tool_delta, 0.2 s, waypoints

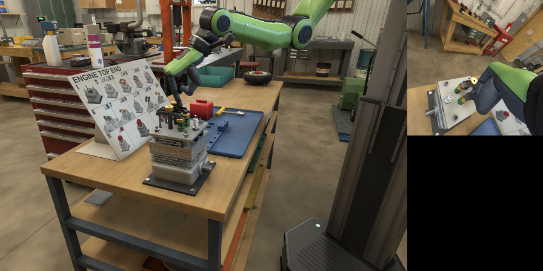R -60 202 659, 1 100 0, -93 1 -37, 0, tips 21 44 80, 17 52 125, 6 43 75, -10 40 66. Base. Camera 1240, 0 42 91, 100 1 0

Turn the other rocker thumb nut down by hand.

R465500501500500510500t500500501i500497500m500500500r500500500 B500500500
